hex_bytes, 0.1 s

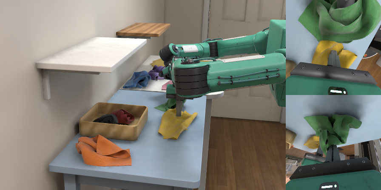R 172 459 1456, 22 76 -62, 74 29 61, 2. L 158 515 1353, 0 100 6, 99 1 -11, 0. Base. Camera 1328, 0 31 95, 100 -1 0

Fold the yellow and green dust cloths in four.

8027F880D7FE7FAA45FFF8058017FA800800800FFF800800800
